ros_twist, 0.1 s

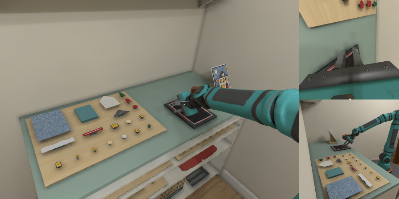R 507 -398 858, 65 -28 -71, 66 -27 70, 22. Camera 247 365 1417, 40 -73 -55, -85 -52 8

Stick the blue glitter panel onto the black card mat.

twist: {linear: {x: 0.139, y: 0.183, z: 0.000}, angular: {x: 0.00, y: 0.00, z: 0.00}}
gripper: {position: 0.022}
